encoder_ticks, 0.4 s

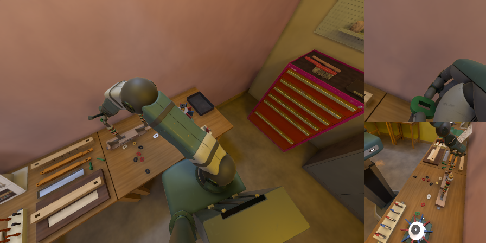R joints -39 48 88 0 38, 581 469 308, -7 42 -90, 98 17 0, 13, tips 17 25 107, 17 64 108, 7 44 69. Torso joints 780. Base. Camera 5 151 978, 51 -18 -84, -33 -94 0
1601,2599,3049,2045,2479,13,17,25,107,17,64,108,7,44,69,780,0,0,2048

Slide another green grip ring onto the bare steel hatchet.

1595,2609,3039,2050,2478,11,17,27,106,18,62,107,7,44,69,780,0,0,2048
